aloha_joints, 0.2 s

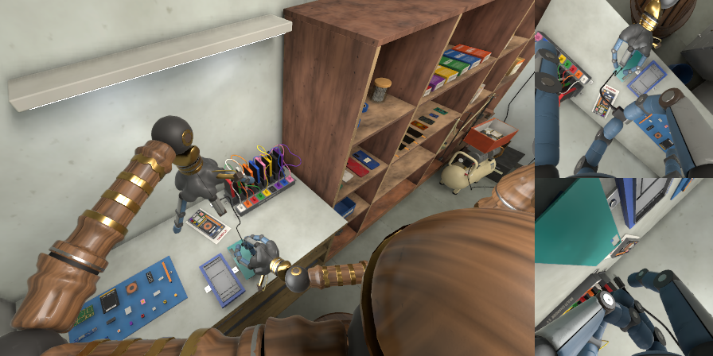R joints -8 0 -48 82 -70 -44 83, 599 180 98, 92 19 -33, 33 5 94, 0, tips 0 33 117, 22 0 179, 0 -8 151, -22 0 179. L joints 61 78 -87 118 86 -90 55, 598 243 418, 0 -16 -99, -100 2 0, 10, tips 0 14 161, 129 0 171, 0 -16 161, -128 0 172. Torso joints 643. Base. Camera 138 368 1020, 55 -38 -74, -59 -81 -3
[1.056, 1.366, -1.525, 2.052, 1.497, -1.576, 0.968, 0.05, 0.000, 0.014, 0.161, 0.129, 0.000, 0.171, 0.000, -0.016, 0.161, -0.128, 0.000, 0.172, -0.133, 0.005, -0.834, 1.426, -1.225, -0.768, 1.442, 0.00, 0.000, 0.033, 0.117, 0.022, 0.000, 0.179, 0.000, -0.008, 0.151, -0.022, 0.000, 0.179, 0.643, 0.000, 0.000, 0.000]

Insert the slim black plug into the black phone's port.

[1.056, 1.366, -1.525, 2.052, 1.497, -1.576, 0.968, 0.00, 0.000, 0.001, 0.151, 0.130, 0.000, 0.171, 0.000, 0.005, 0.145, -0.129, 0.000, 0.171, -0.132, -0.003, -0.833, 1.433, -1.231, -0.768, 1.441, 0.00, 0.000, 0.035, 0.122, 0.022, 0.000, 0.179, 0.000, -0.021, 0.139, -0.022, 0.000, 0.178, 0.643, 0.000, 0.000, 0.000]
